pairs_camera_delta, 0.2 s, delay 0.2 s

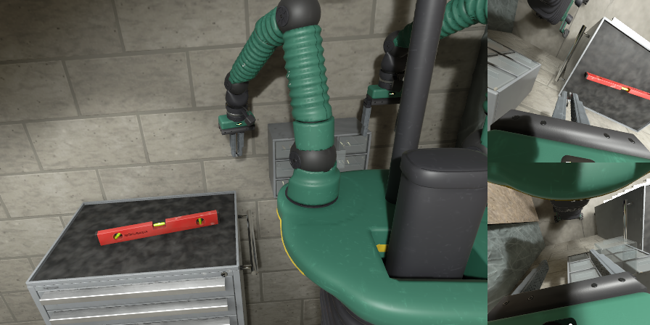R 433 -101 1021, 5 85 53, -100 7 -2, 96. L -24 -37 1120, -1 77 64, -95 19 -25, 12. Camera 769, -6 -89 -45

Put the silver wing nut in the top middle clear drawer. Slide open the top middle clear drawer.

R: position x=+70 y=-32 z=-4 rotation rx=-4.5 ry=+0.4 rz=-0.4 | L: position x=+91 y=-36 z=-23 rotation rx=+0.0 ry=+4.7 rz=+1.7 grip=-11
